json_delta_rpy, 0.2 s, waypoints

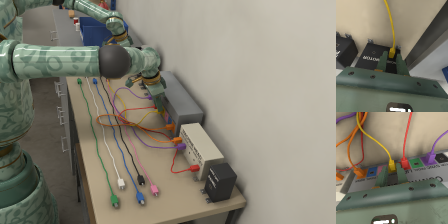R 608 -109 66, 31 0 -95, -1 100 0, 25. L 604 324 66, 39 1 -92, 0 100 1, 25. Base. Camera 211 -1048 705, 36 76 -54, 93 -35 12

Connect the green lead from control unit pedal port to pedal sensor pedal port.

{"right": {"position": {"x": -20.6, "y": -17.2, "z": 18.4}, "rotation": {"roll": 0.0, "pitch": 0.0, "yaw": -3.0}}, "left": {"position": {"x": -18.0, "y": -2.7, "z": 17.4}, "rotation": {"roll": -0.5, "pitch": 0.2, "yaw": 4.0}}, "base": {"forward": 0.1, "left": 0.0, "turn_left": 0.0}}
